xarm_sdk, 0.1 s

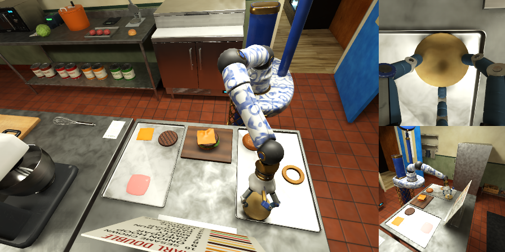R 661 0 30, 24 1 -97, -48 -87 -13, 77, tips 0 -46 147, 40 23 146, -40 24 146. Base. Camera 924 -136 755, -62 -20 -75, -19 98 -10
arm.set_servo_cartesian([660.8, -0.2, 29.6, -172.6, -11.9, -30.7])
arm.set_gripper_position(458)
arm.move_thumb(0.0, -45.9, 146.6)
arm.move_index(40.4, 23.0, 146.1)
arm.move_middle(-39.9, 23.9, 146.4)
base.move(0.0, 0.0, 0.0)

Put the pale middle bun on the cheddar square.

arm.set_servo_cartesian([662.6, -1.3, 31.8, -169.9, -16.4, -31.4])
arm.set_gripper_position(457)
arm.move_thumb(0.0, -46.1, 146.7)
arm.move_index(40.3, 23.0, 146.2)
arm.move_middle(-39.6, 23.4, 146.8)
